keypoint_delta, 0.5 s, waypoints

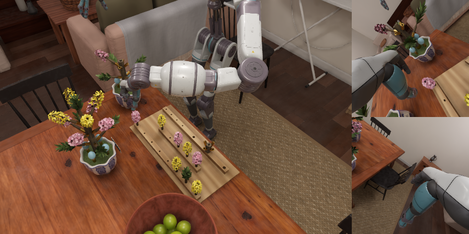R -494 752 1497, 0 100 0, -75 0 -66, 119, tips 21 -14 152, 30 130 154, 6 130 155. L -234 895 862, -16 97 -17, 60 -4 -80, 35, tips 21 -20 153, 22 -96 155, 8 -54 93. Base. Camera 1866, -1 76 65, 100 1 0

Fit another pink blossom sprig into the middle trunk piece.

R500500500499500501499501501 L523541505488500507493496500t501500501m500500500 B500500500
